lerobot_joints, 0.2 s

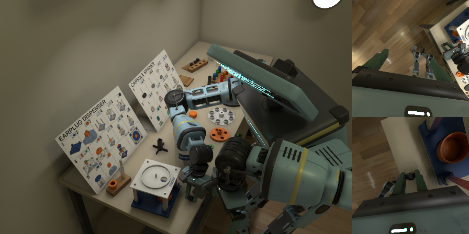R joints 102 19 -95 117 -121 77 56, 398 17 38, 20 21 -96, 71 -71 0, 25. L joints 10 134 36 113 134 -84 41, 398 291 356, 0 -1 -100, 0 -100 1, 110. Torso joints 412. Base. Camera 633 701 1048, -18 -75 -63, -97 23 1
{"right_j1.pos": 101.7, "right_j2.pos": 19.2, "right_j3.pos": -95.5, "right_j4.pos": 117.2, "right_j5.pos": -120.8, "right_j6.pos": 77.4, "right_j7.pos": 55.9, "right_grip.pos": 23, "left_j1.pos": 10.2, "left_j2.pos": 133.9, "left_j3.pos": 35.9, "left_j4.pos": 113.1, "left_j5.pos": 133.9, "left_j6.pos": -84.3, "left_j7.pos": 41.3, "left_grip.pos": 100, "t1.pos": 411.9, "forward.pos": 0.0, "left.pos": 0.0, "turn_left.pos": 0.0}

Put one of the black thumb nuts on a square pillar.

{"right_j1.pos": 102.9, "right_j2.pos": 26.3, "right_j3.pos": -97.7, "right_j4.pos": 125.1, "right_j5.pos": -119.8, "right_j6.pos": 74.3, "right_j7.pos": 48.2, "right_grip.pos": 13, "left_j1.pos": 10.2, "left_j2.pos": 134.0, "left_j3.pos": 35.9, "left_j4.pos": 113.1, "left_j5.pos": 133.9, "left_j6.pos": -84.4, "left_j7.pos": 41.3, "left_grip.pos": 100, "t1.pos": 411.9, "forward.pos": 0.0, "left.pos": 0.0, "turn_left.pos": 0.0}
